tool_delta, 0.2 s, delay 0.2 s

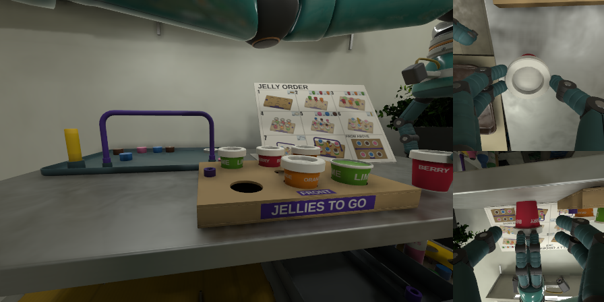R 356 64 188, -5 30 95, -100 -1 -5, 68, tips 0 -43 146, 12 42 146, -12 42 146. L 354 42 271, -1 100 -1, -7 0 100, 52, tips 0 35 145, 12 -34 146, -12 -34 147. Base. Head 43 9. Camera 121, 0 16 99, 100 0 0

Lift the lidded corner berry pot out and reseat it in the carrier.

R500499518500497498501t500500500i500500500m500500500 L501499514500500500485t500487497i500510498m500511498 B500500500
